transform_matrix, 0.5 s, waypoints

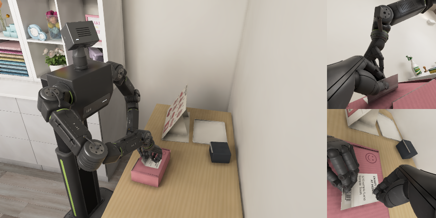R 415 68 124, -7 -12 -99, 49 86 -14, 0, tips 11 37 102, 19 41 105, 3 42 106, -11 42 102, -23 44 91. L 351 81 97, 64 -59 -48, -58 3 -81, 0, tips 15 -37 104, 17 -47 106, 4 -43 105, -10 -38 102, -23 -41 92. Base. Camera 870 -750 979, -38 78 -50, 89 46 3
right matrix: -0.868 0.491 -0.073 0.415 0.496 0.859 -0.124 0.068 0.002 -0.144 -0.990 0.124; gripper: 0.000; thumb: 0.011 0.037 0.102; index: 0.019 0.041 0.105; middle: 0.003 0.042 0.106; ring: -0.011 0.042 0.102; little: -0.023 0.044 0.091
left matrix: -0.498 -0.581 0.644 0.351 -0.805 0.032 -0.593 0.081 0.324 -0.813 -0.483 0.097; gripper: 0.000; thumb: 0.015 -0.037 0.104; index: 0.017 -0.047 0.106; middle: 0.004 -0.043 0.105; ring: -0.010 -0.038 0.102; little: -0.023 -0.041 0.092
base: 0.000 0.000 0.000

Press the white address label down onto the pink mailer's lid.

right matrix: -0.864 0.498 -0.072 0.411 0.503 0.856 -0.119 0.092 0.003 -0.140 -0.990 0.084; middle: 0.003 0.041 0.105; ring: -0.010 0.042 0.102; little: -0.023 0.045 0.092
left matrix: -0.498 -0.582 0.642 0.351 -0.804 0.034 -0.593 0.081 0.323 -0.812 -0.485 0.098; thumb: 0.012 -0.050 0.099; index: 0.017 -0.038 0.102; middle: 0.004 -0.038 0.102; ring: -0.010 -0.038 0.101; little: -0.023 -0.040 0.092
